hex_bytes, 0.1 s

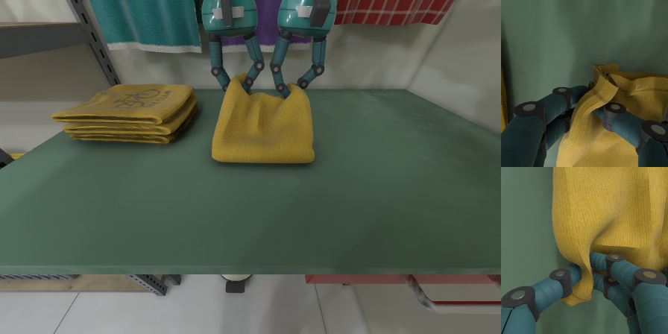R 83 114 364, -6 100 1, -100 -6 -3, 1, tips 0 -9 144, 12 10 146, -12 8 147. L -27 115 373, 6 100 0, 100 -6 0, 2, tips 0 15 144, 12 -3 147, -12 -4 147. Base. Head 0 42. Camera 1046, 0 67 74, 100 0 0

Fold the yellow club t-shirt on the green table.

8147F87CB800800800FFF8008008008008008008008008007EA8037D2800800800FFF800800800800800800800800800800800800800800
